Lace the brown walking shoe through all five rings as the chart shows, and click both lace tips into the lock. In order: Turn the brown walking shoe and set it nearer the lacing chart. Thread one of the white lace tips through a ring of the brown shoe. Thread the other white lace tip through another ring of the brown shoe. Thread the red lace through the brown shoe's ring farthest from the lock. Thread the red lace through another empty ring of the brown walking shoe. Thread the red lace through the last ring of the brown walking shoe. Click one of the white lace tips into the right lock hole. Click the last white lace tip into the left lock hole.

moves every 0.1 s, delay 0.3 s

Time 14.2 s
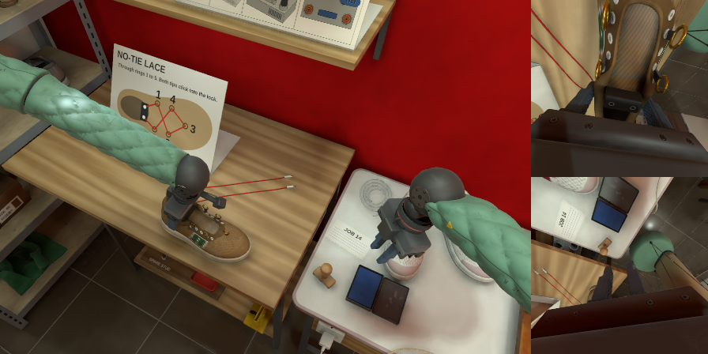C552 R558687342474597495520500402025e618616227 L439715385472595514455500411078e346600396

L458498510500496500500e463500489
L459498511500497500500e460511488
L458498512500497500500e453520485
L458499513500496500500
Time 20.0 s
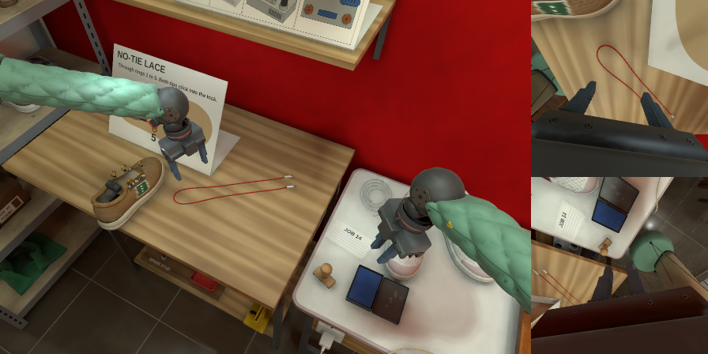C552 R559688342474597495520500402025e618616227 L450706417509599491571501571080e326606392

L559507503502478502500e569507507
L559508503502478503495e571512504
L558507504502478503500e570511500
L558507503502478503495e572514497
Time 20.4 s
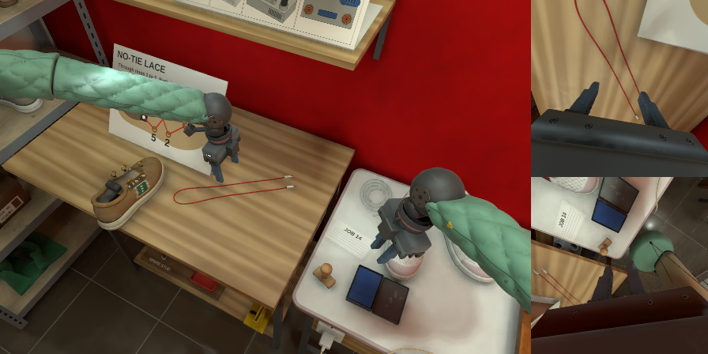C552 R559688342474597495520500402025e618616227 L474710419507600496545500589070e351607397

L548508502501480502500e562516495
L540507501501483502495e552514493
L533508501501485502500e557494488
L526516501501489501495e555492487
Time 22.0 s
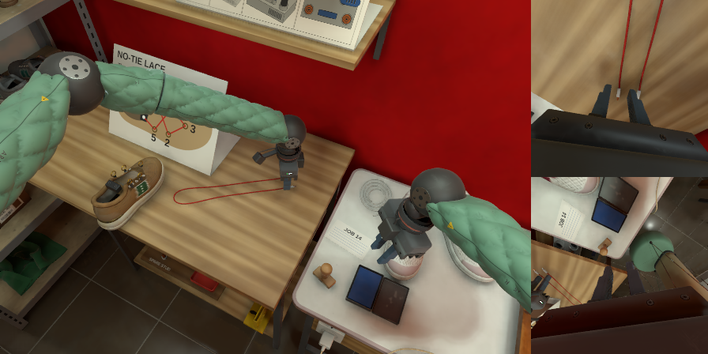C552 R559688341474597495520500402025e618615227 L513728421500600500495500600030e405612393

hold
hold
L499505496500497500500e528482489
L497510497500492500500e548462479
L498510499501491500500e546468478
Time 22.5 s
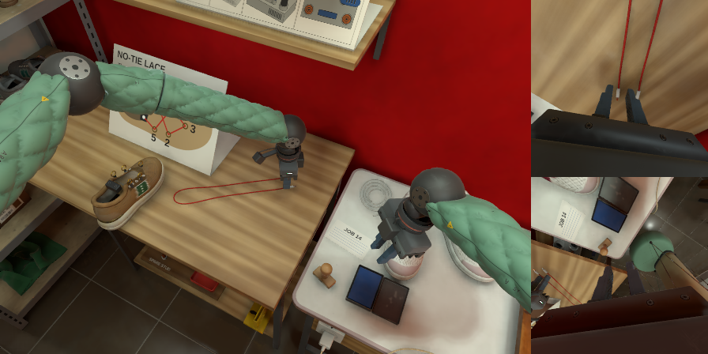C552 R559688342474597495520500402025e618616227 L513728421500600500495500600024e404612393

L497510501500494500500e526496488
L497508500e514509495
Le507513499
hold
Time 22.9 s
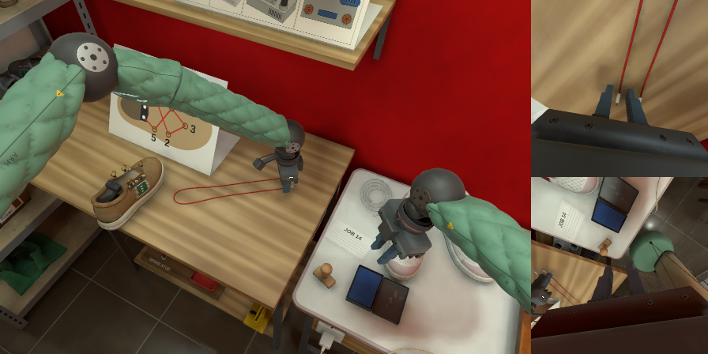C552 R559688341474597495520500402025e618616227 L513732421500600500486500599024e417599387

hold
L499500499501500500497
hold
hold
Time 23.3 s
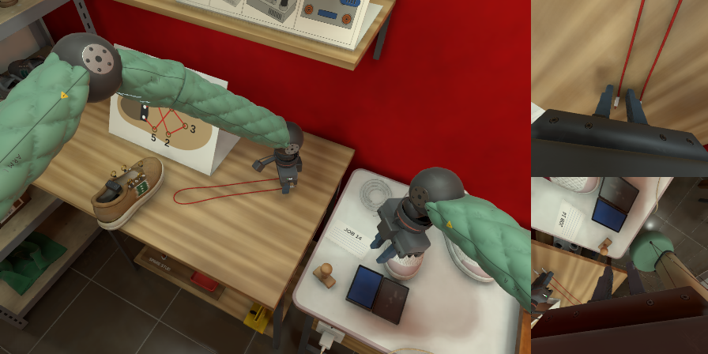C552 R558688342474597495520500402025e618615228 L513734421500600500485500599023e419598386

L499500499500500500497
hold
L499500499500500500497
hold
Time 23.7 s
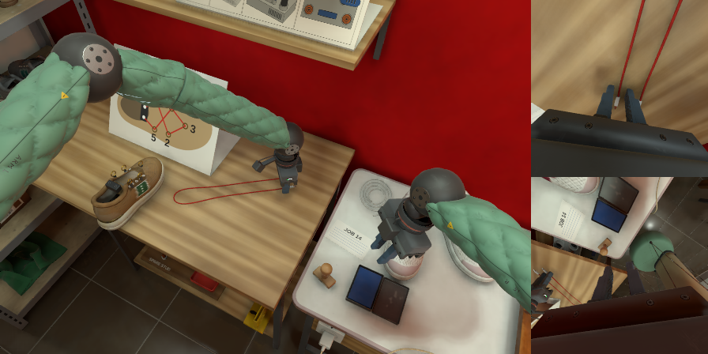C552 R559688342474597495520500402025e618615228 L513734421500600500485500599017e419598385

L499500499500500500497
hold
L499500499500500500497
hold
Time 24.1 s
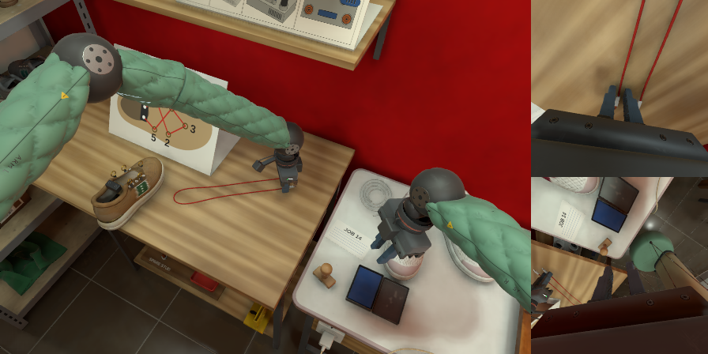C552 R559688342474597495520500402025e618615228 L513734421500600500485500599011e419599385

L499500500
hold
hold
hold
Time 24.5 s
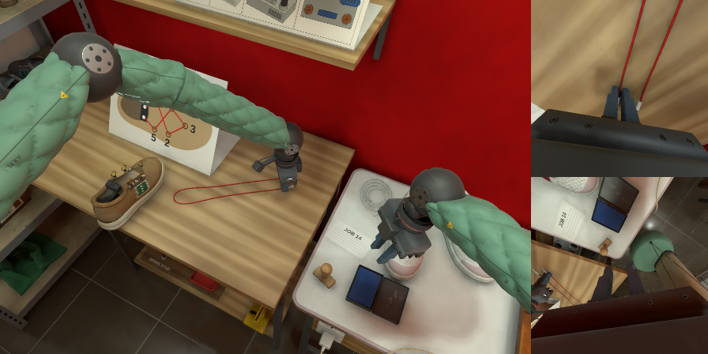C552 R559688342474597495520500402025e618615228 L512734421500600500485500599007e419598386

hold
L499498499500501500500
L500499499500502499497
hold
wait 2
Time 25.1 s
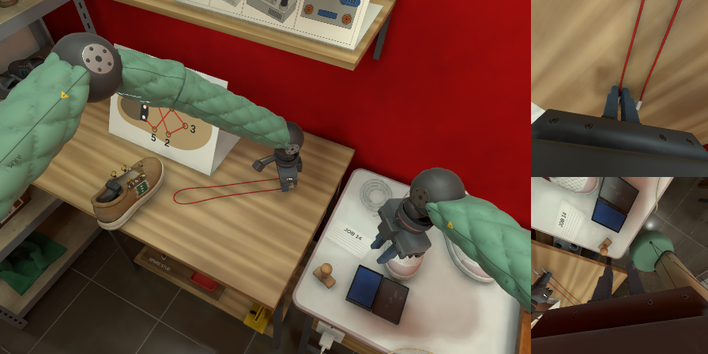C552 R559688342474597495520500402025e618615228 L513734421500600500486500599007e419598386

hold
L499499499500500500507
hold
hold
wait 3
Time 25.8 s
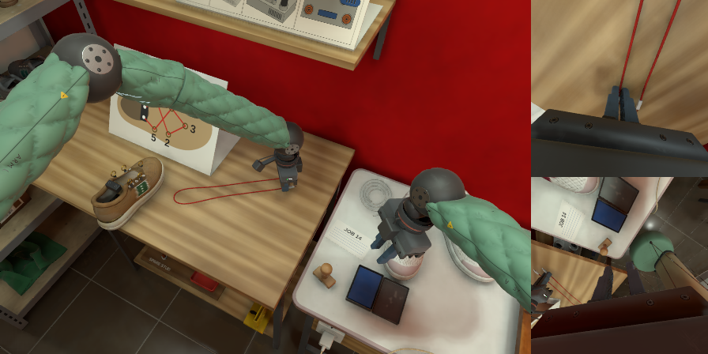C552 R559688342474597495520500402025e618615228 L513734421500600500487500599005e419599386

L499490500499506500500
L500480502496512501500
L499466503493519502500
L496459502491526503500e485516508
L486462502495534502500e480509509
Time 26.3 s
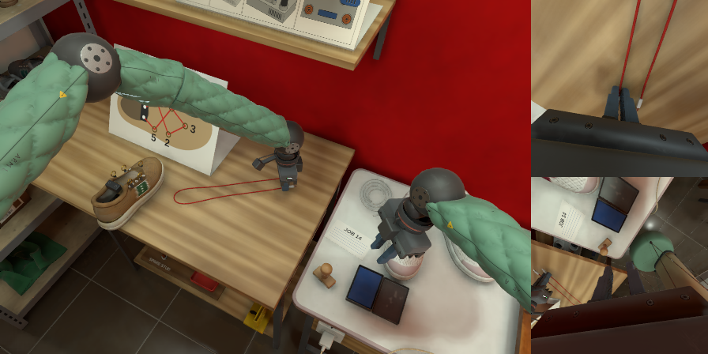C552 R559688342474597495520500402025e618615228 L513732421500600499492501600006e418599386

L474472500499540501500e472508511
L467481497503542499500e463505512
L461487496505543497500e458502512
L459490496505542495500e457494509
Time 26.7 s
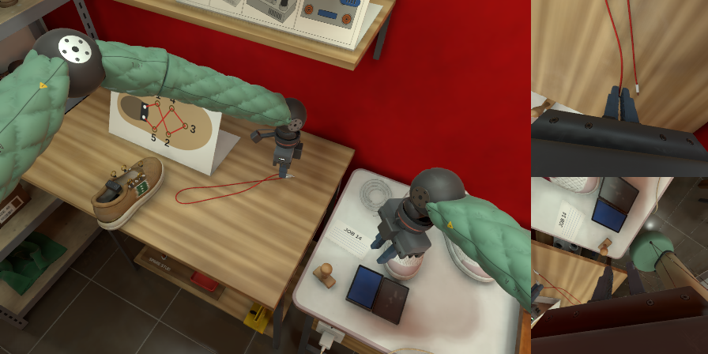C552 R559688342474597495520500402025e618615228 L510718422494599492531510594006e410599389

L459491494504542495500e455494507
L458491493503543494500e450499507
L458492492502543494500e447504506
L459492493501542493500e445507504
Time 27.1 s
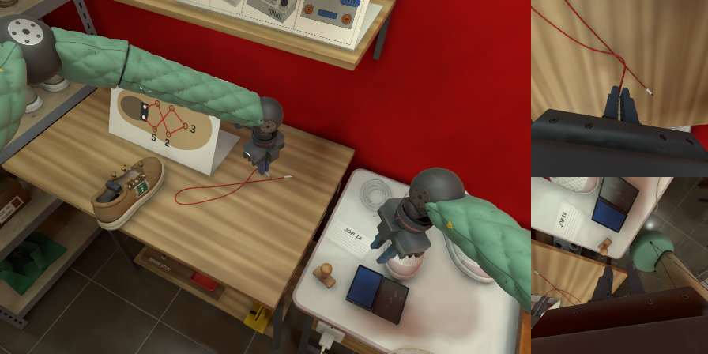C552 R559688342474597495520500402025e618616227 L494713421497600501580501560006e391595394

L458492492500543493500e445513503
L458492491498542494500e445517501
L458493491497542494500e447520499
L458492491497543494500e450522497
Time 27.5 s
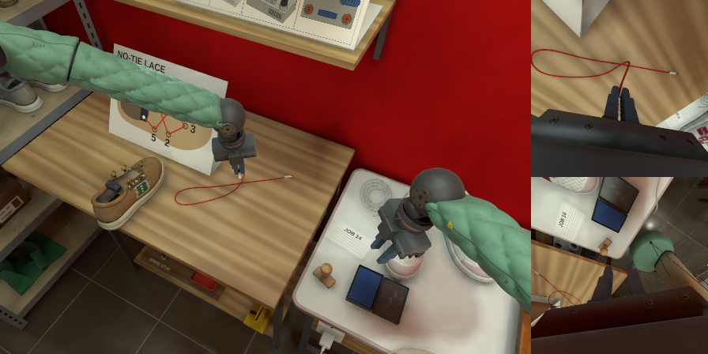C552 R559688342474597495520500402025e618616227 L477710418509600503600491502006e367592396

L457492489496543494500e452523495
L457492489495542495500e459522494
L456492490494543496500e466520494
L454492489493544497500e471518494
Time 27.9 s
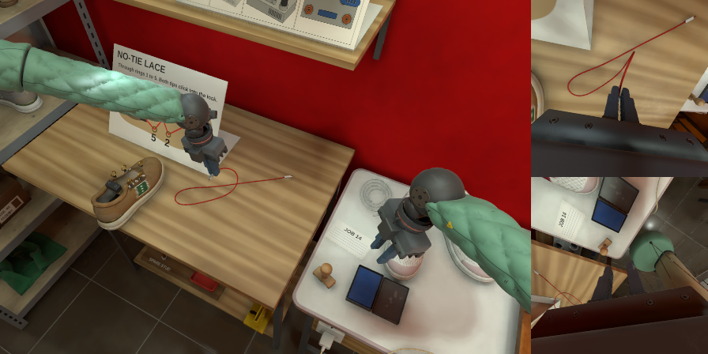C552 R559688342474597495520500402025e618615227 L460707415516598492582482445006e342598395

L454492489493543498500e476514494
L454492490493543499500e482510495
L453492491493542501500e487506496
L451490496494537502500e486502495
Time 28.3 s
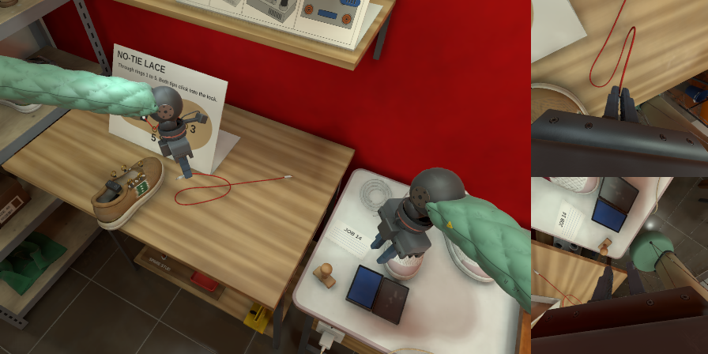C552 R559688342474597495520500402025e618616227 L442704411511596475535472410006e324604391

L448489503495530502500e483499493
L447488512497517501500e478497490
L445488520e473497487
L447488523e472499486
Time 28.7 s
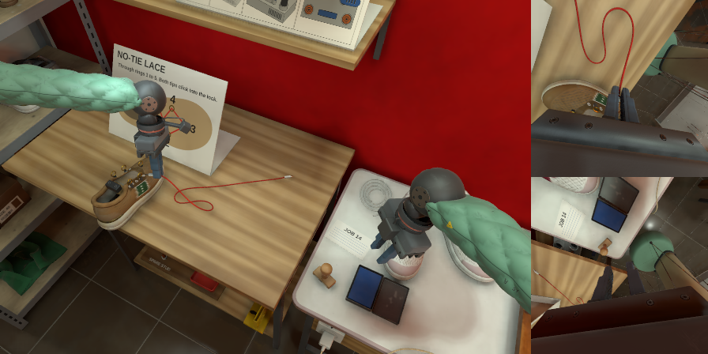C552 R559688342474597495520500402025e618616227 L423701408494593465483464408006e314606388

L453491520e477501488
L475503507
L497514495501501500500
L510517490
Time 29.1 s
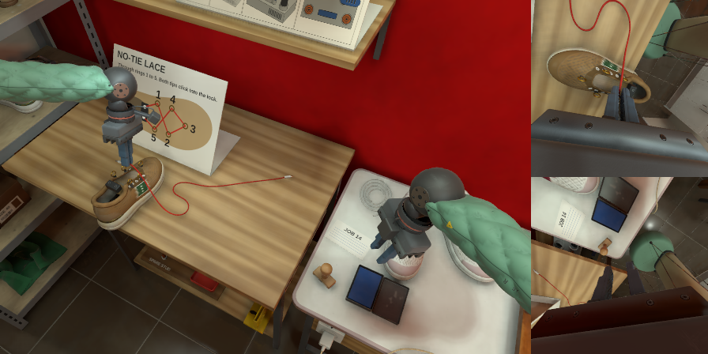C552 R558687342474597495520500402025e618616227 L401696416491593464474462411006e301604381

L511513491
L506506494500500500500
L501501497
hold
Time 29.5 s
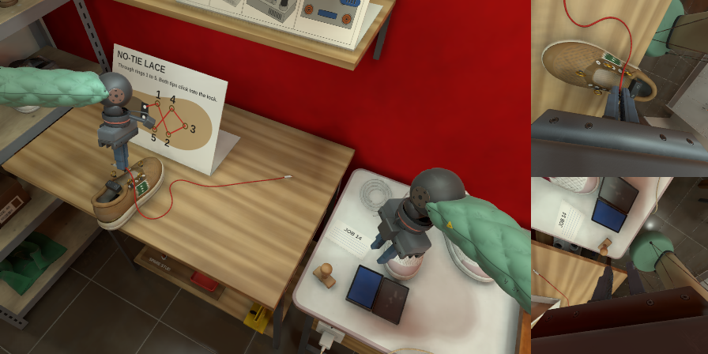C552 R559688342474597495520500402025e618616227 L400702415490593464474463411006e299606380

hold
hold
hold
L500499500
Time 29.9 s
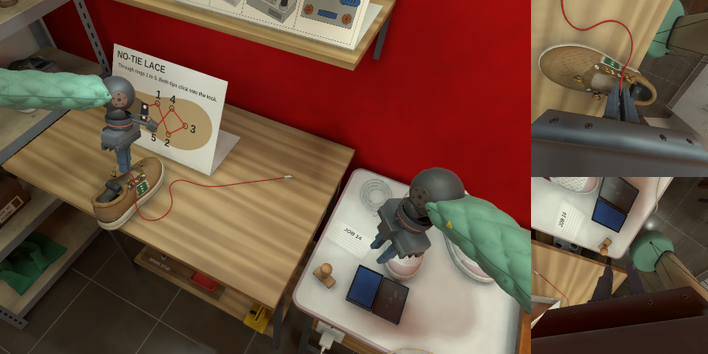C552 R559688342474597495520500402025e618615227 L401703414490593464474463411006e299607381

L500499500
hold
hold
L498506497
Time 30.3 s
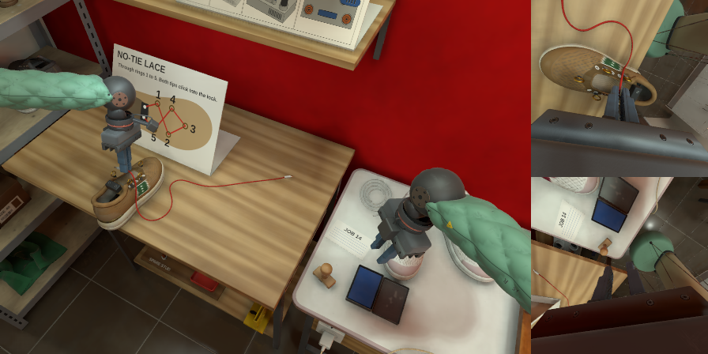C552 R559688342474597495520500402025e618615227 L401703415490593464474463411006e300607381

L497512495
L497513494500501500500e504507503
L496509496e505504503
L494504498e503503502
L492501500e501504501
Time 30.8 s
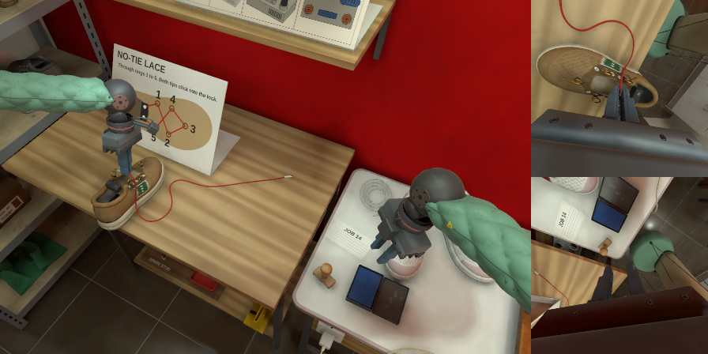C552 R559688342474597495520500402025e618615227 L401705414490593464474463411006e300609381

Le501503501
L497499500
hold
hold
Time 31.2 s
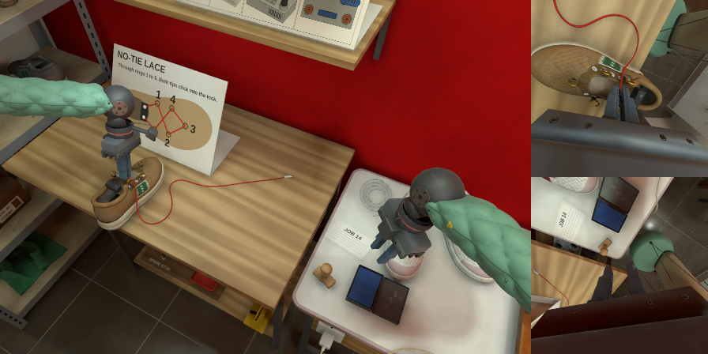C552 R559688342474597495520500402025e618615227 L399708413490593464473463411006e299609381

hold
hold
L498499499
L497499499
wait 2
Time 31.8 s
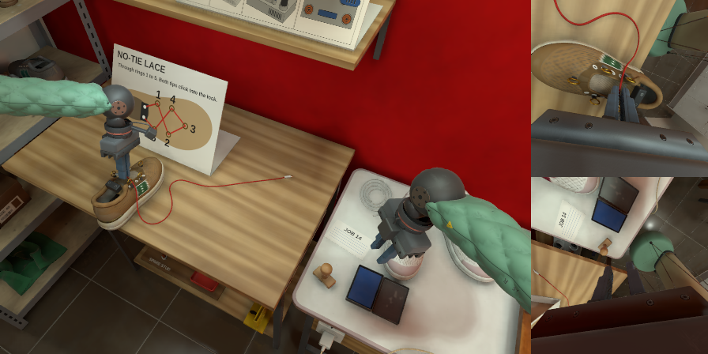C552 R559688342474597495520500402025e618616227 L399708413489593464473463411006e299609381

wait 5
L498498499500500499500
L496498499
L494499500
L493499501
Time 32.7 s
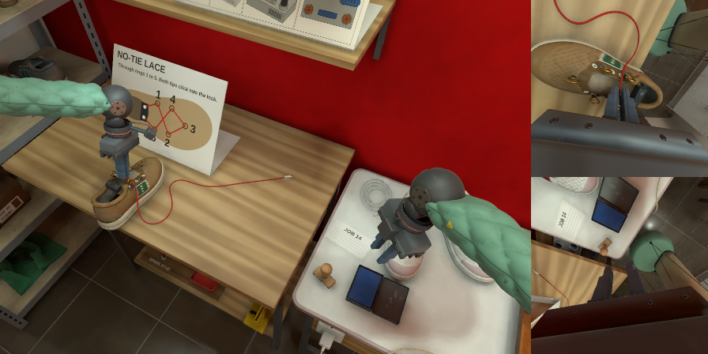C552 R559688342474597495520500402025e618616227 L398708413489593464473463411006e298610380

L492499501
L492499501
L492499501
L494499501
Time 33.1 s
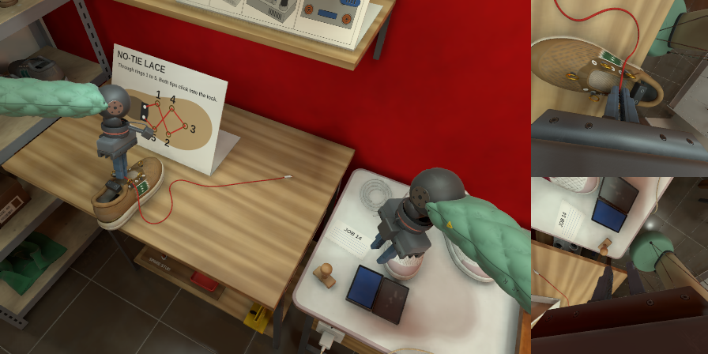C552 R559688342474597495520500402025e618616227 L397708413490593464473463411006e297610380

hold
hold
hold
hold
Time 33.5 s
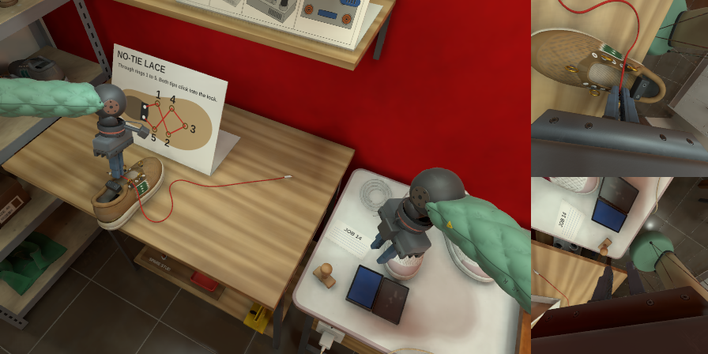C552 R559688342474597495520500402025e618616227 L394708414490593464473463411006e295610378

L499500499
hold
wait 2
L499499499500500500517
hold
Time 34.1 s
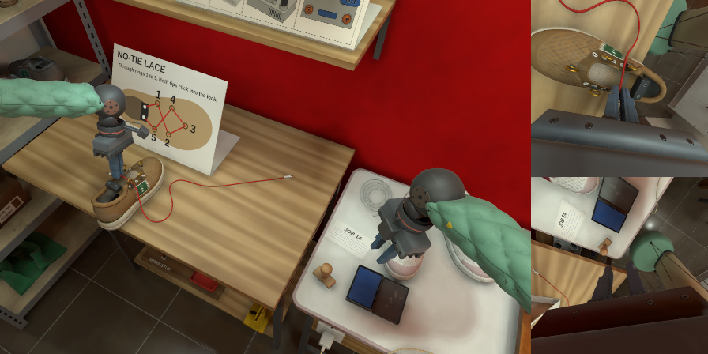C552 R559688342474597495520500402025e618616227 L394708414490593464473463411006e295610378

hold
hold
L499496501e507498504
L498491503e507497504
L494489505e504497502
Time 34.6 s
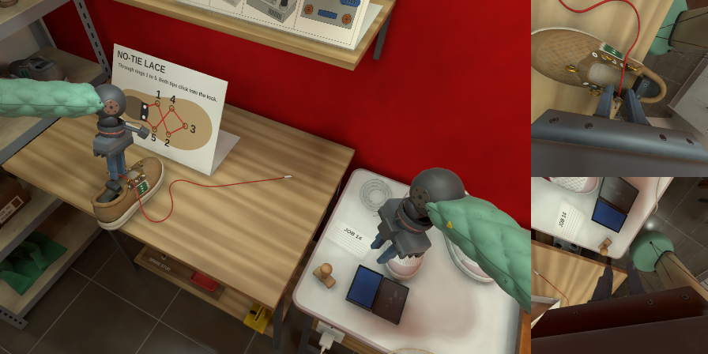C552 R559688342474597495520500402025e618616227 L394708414490593464473463411023e295610379

L488492505
L484497505
L485498504
L489499502
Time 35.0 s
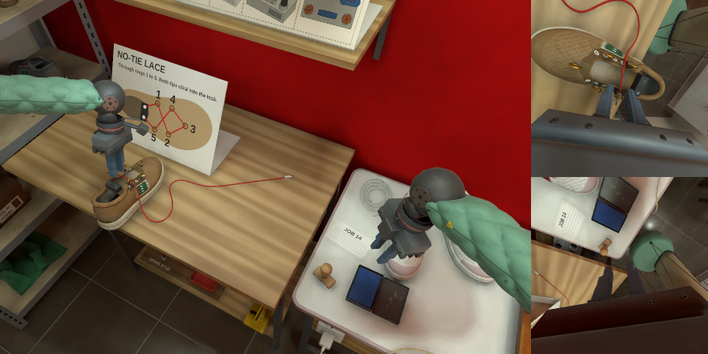C552 R559688342474597495520500402025e618615227 L393706416490593464473463411023e295608378

hold
L498499500
hold
hold
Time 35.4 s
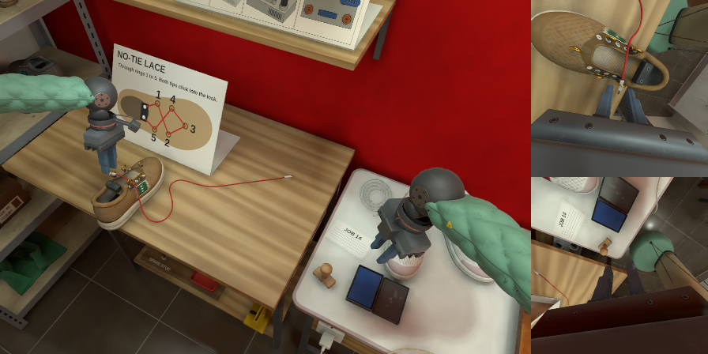C552 R559688342474597495520500402025e618616227 L388705417490593464473463411023e291609376

hold
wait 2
L498503497
L497507496500499501500
L496509495
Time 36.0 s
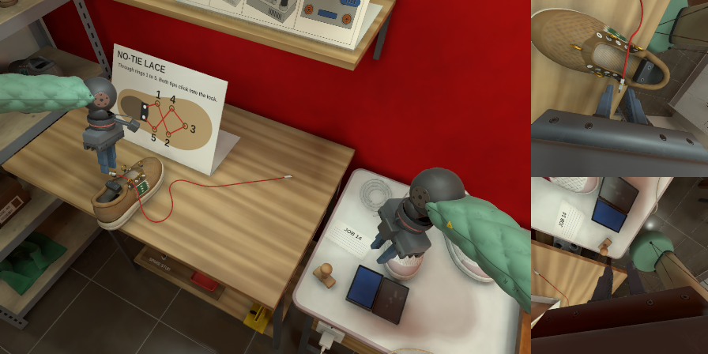C552 R559688342474597495520500402025e618616227 L388705418490593464473463411023e291609376

L497507496
L498504497
hold
hold
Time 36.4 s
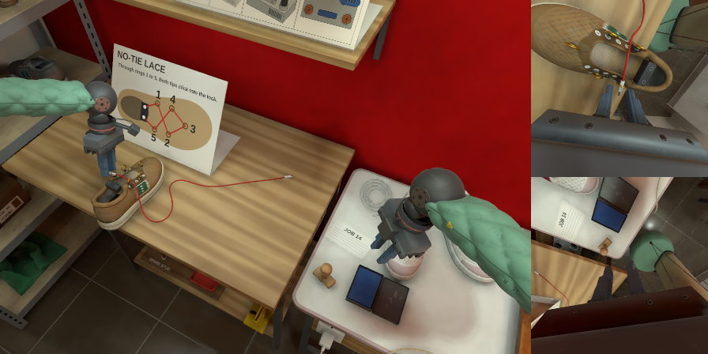C552 R559688342474597495520500402025e618616227 L387708416489593464474462411023e291610376

L499498500500500500497
hold
L499499499
L499499499500500500497
hold
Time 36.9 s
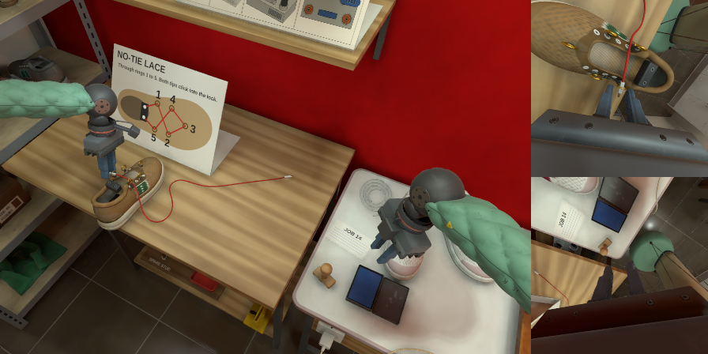C552 R559688342474597495520500402025e618616227 L387709416489593464474462411023e291610376

L499499499500500500497
hold
L499499499500500499497
hold
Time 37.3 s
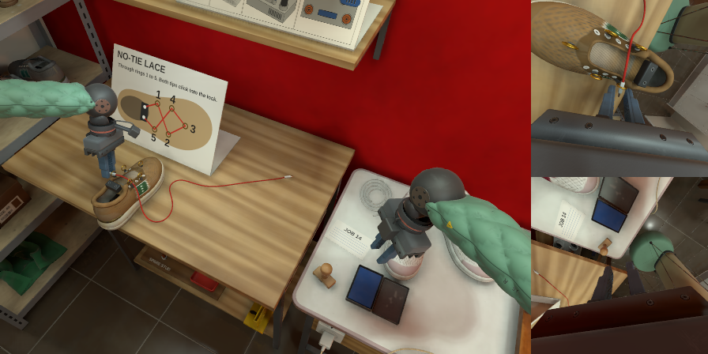C552 R559688342474597495520500402025e618616227 L387709416489593464474462411017e291610376

L499499500501500500497
hold
L499499499500500500497
Le506500504
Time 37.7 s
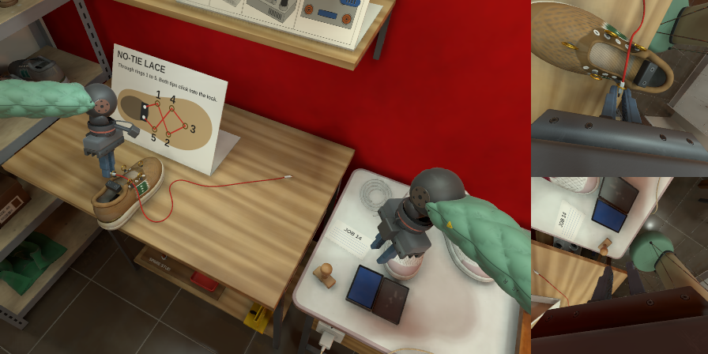C552 R559688342474597495520500402025e618616227 L387709416490593464474462411011e291611376

hold
L499499499500500500507
hold
hold
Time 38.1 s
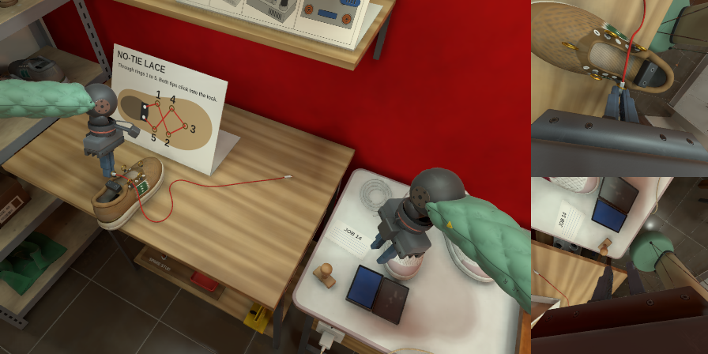C552 R559688342474597495520500402025e618616227 L387709416490593464474463411005e291610376

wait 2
L498499500
L497498500
L495499500
L493499501
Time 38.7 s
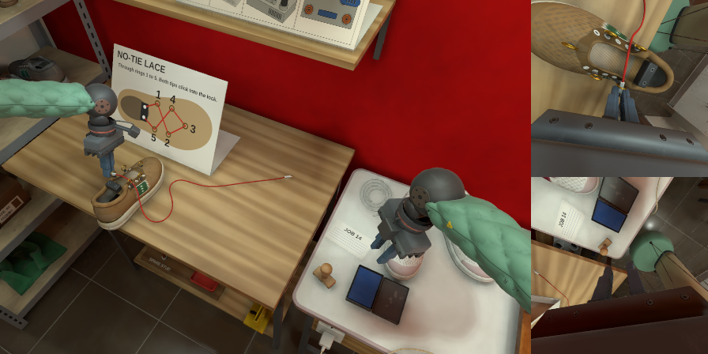C552 R559688342474597495520500402025e618615227 L387709416489593464474462411006e291610376

L488500502
L484501503
L481502503
L480501504e496501497
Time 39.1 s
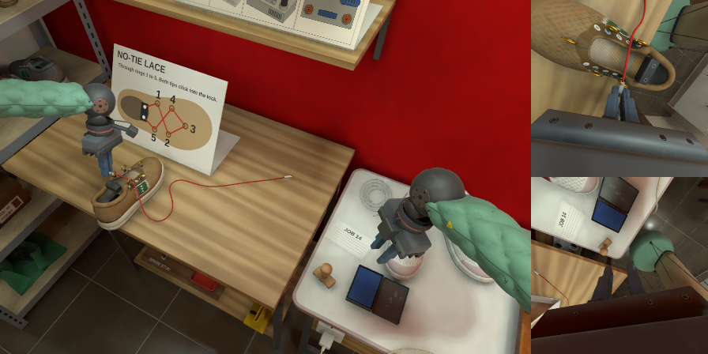C552 R559688342474597495520500402025e618615227 L385709416489593464474462411006e290610376

L478500505e496500497
L476500505e493501495
L473501506501500500500e490503493
L470503507503501500500e488503491
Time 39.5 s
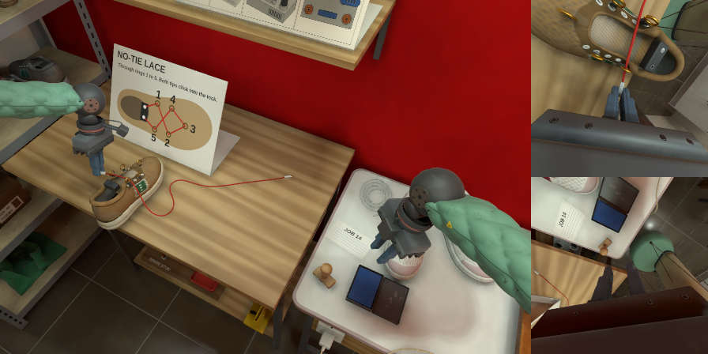C552 R559688342474597495520500402025e618616227 L378710418490593464474463411006e286611373

L466508510509503499500e484502487
L461512512514506499500
L458514513518507498500
L456516513519507498500
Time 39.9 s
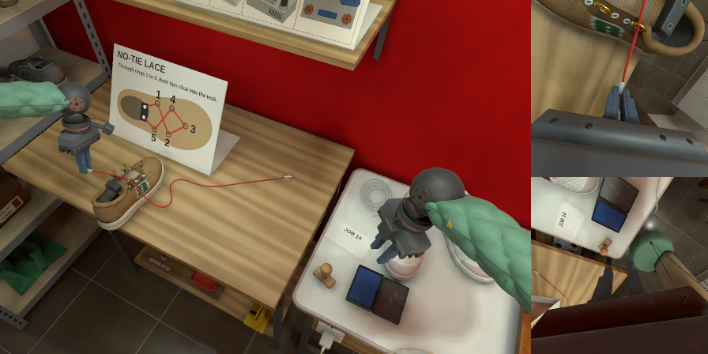C552 R559688342474597495520500402025e618615227 L366712421490594467473465410006e280611368

L461518512518506497500
L472519509516506497500
L492521503510504498500e496506496
L512521497504501500500
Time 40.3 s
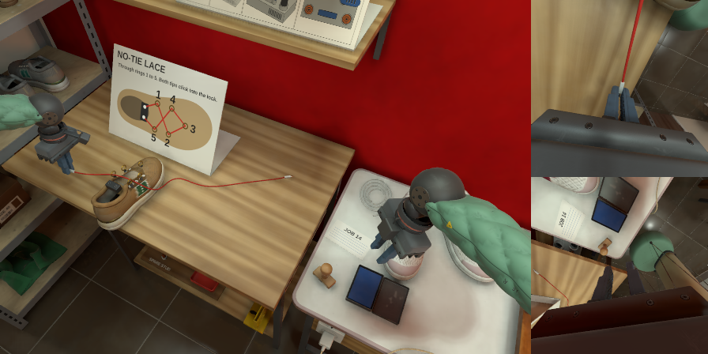C552 R559687342474597495520500402025e618616227 L350718427490599491464488408006e268613357

L522520495
L520518494
L513515494
L507511496500500499518
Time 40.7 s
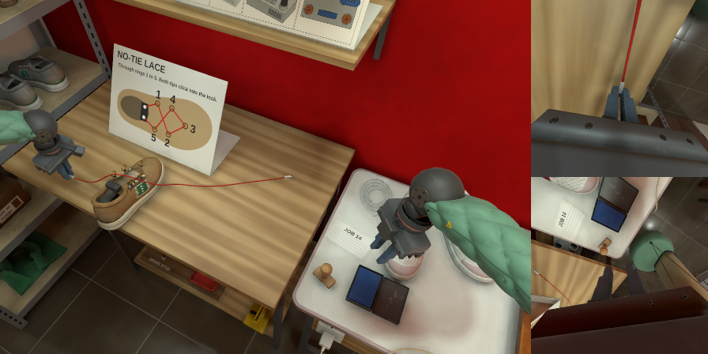C552 R558687342475597495520500402025e618615227 L348727428492600503460500408006e264616353

L502507497
hold
hold
hold
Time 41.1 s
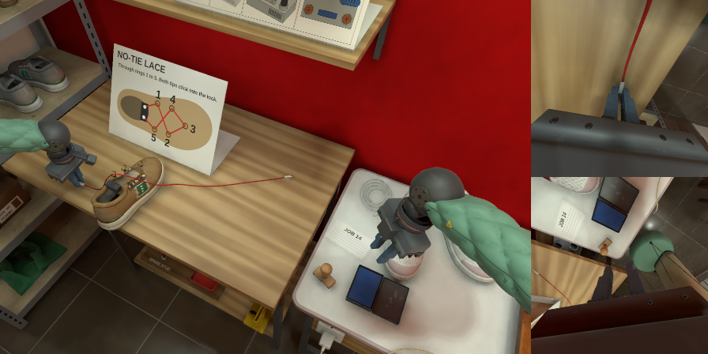C552 R558688342474597495520500402025e618615227 L353733426492600503460500408018e268618357

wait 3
L500491500
L500481500
L501467499e500488499
L504459499500498500500
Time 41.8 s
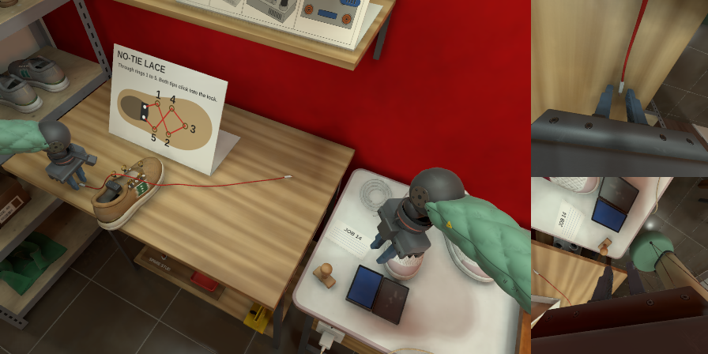C552 R559688342474597495520500402025e618615227 L353734426492600503460500408023e268619357

L511456500500488499500
L518461500500475498500
L522470500499465498500e514491514
L526474501499460497500e516491516
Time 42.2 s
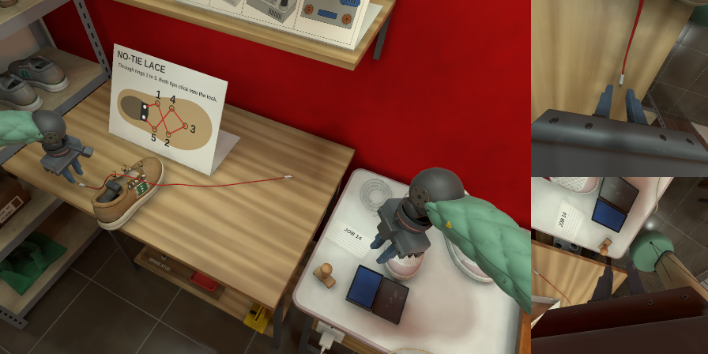C552 R559688342474597495520500402025e618616227 L354723427493600503461500408024e266615355

L528477500500458496500e514492514
L529478499501457496500e515494514
L532479497501457497500e516494515
L535482493501457497500e519495517
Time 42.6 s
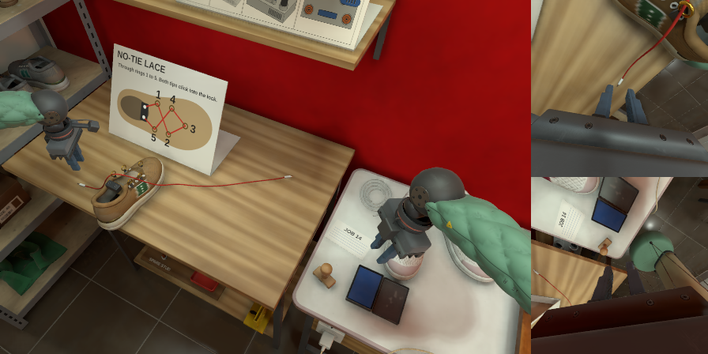C552 R559687342474597495520500402025e618616227 L363709427495600500504500400024e269611358

L542487487501457498500e524495521
L548492481500457499500e531496526
L554495476500456500500e536496529
L556497474500456500500e540496530
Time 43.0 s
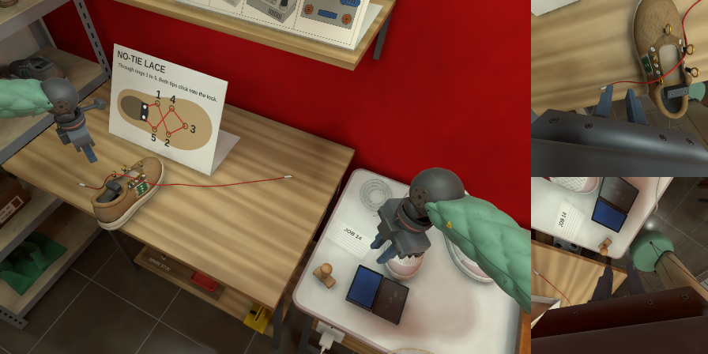C552 R559688342474597495520500402025e618616227 L376701426500600500562500421024e274608362

L554499475500457499500e542499529
L555500476500457499500e544499529
L556502483500460499500e550500530
L557504492500465499500e554503530
